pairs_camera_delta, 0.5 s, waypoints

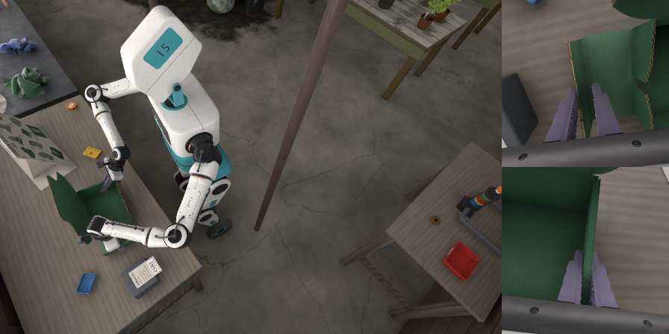R -746 107 1379, -59 66 47, -53 -75 39, 9. L -581 348 1216, -10 52 85, -53 -75 39, 21. Base. Camera 1329, 10 -51 -85

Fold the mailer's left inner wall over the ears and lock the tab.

R: position x=-2 y=+4 z=+7 rotation rx=+0.2 ry=+0.3 rz=-0.1 grip=-2 | L: position x=-1 y=-10 z=-9 rotation rx=-0.3 ry=-0.6 rz=+0.5 grip=-21 | base forward=+0 left=+0 turn_left=+0.0
